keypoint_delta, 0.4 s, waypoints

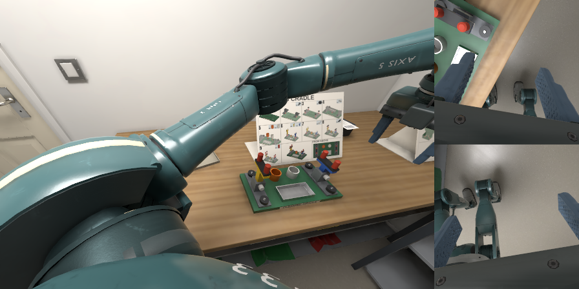R 435 147 -134, 0 100 0, 65 0 -76, 110. L 409 204 260, 16 98 8, 42 0 -91, 70. Base. Head 49 37. Camera 469, 0 60 80, 100 0 0

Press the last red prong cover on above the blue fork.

R500500500 L503503489498500498498500498 B500500500
